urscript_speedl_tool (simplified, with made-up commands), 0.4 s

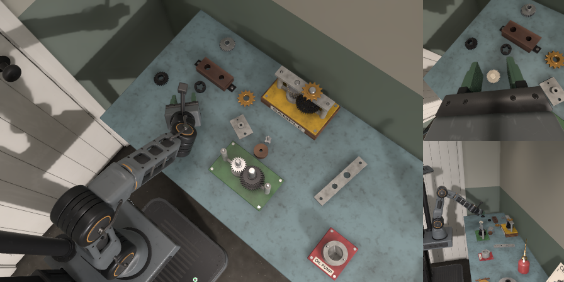R -192 1123 471, -6 57 82, 100 -2 9, 48. Base. Camera 1251, -9 95 29, 100 10 0

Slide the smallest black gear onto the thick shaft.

speedl(in_tool([0.045, -0.120, 0.196, 0.40, 0.01, -0.28]), a=5)
rq_move(124)
set_base([0.000, 0.000, 0.000])
